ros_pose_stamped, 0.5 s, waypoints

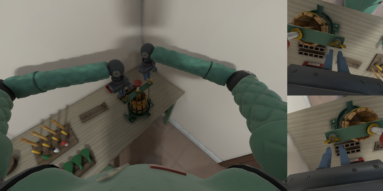R 742 -22 290, 0 0 -100, -69 73 0, 22. L 588 140 290, 0 0 -100, -68 73 0, 13. Base. Head 0 52. Camera 141 3 862, 61 0 -79, 0 -100 0
right_pose: {position: {x: 0.7416, y: -0.0216, z: 0.2901}, orientation: {x: 0.369, y: -0.929, z: 0.001, w: 0.003}}
right_gripper: {position: 0.0219}
left_pose: {position: {x: 0.5879, y: 0.1402, z: 0.2898}, orientation: {x: 0.368, y: -0.930, z: -0.001, w: 0.001}}
left_gripper: {position: 0.0132}
base: {forward: 0.0000, left: 0.0000, turn_left: 0.000}
head: {pan: 0.001, tilt: 0.906}

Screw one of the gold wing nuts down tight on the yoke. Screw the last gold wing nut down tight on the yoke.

right_pose: {position: {x: 0.7436, y: -0.0236, z: 0.2901}, orientation: {x: 0.369, y: -0.929, z: 0.003, w: 0.006}}
right_gripper: {position: 0.0000}
left_pose: {position: {x: 0.5899, y: 0.1382, z: 0.2918}, orientation: {x: 0.368, y: -0.930, z: 0.000, w: 0.002}}
left_gripper: {position: 0.0000}
base: {forward: 0.0001, left: 0.0001, turn_left: 0.000}
head: {pan: 0.000, tilt: 0.904}
